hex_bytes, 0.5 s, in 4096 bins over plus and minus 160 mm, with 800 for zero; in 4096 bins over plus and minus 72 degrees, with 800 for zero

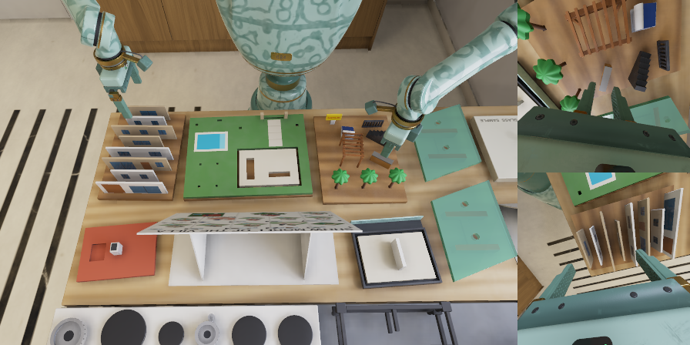R -347 689 627, 1 100 1, -4 1 -100, 110. L 337 781 517, -1 100 0, 55 0 83, 30. Base. Camera 878, -1 87 49, 100 2 0

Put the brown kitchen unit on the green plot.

8008008008008008000007FC8258B9800800800BA9800800800
